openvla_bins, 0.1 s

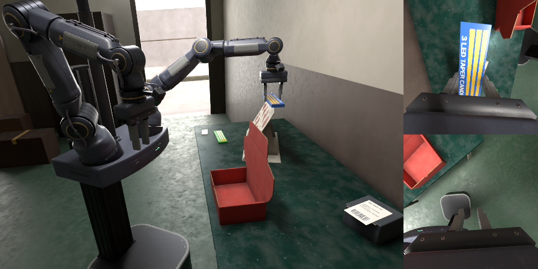R -170 24 705, 6 93 37, -43 36 -83, 30. L 319 -165 1139, 6 93 37, -100 4 5, 53. Base. Camera 622, -6 -93 -37

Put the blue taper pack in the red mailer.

129 128 128 128 128 128 70 129 129 128 128 128 128 99 123 129 128
